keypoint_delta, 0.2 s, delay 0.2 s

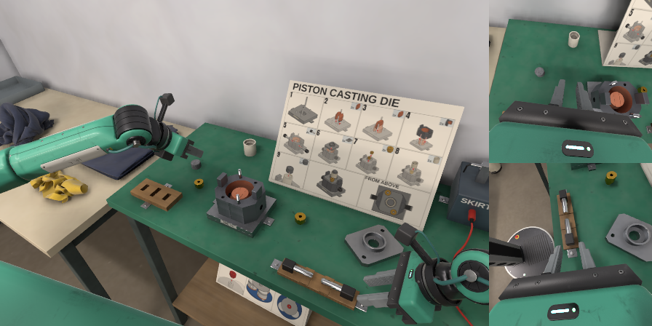R 188 565 310, -55 76 35, 53 -1 85, 34. L -177 473 678, 43 73 52, 77 0 -64, 23. Base. Camera 622, -5 61 79, 100 9 0

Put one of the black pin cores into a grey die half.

R499500502499500499499500499 L500500500503500498496500503 B500500500
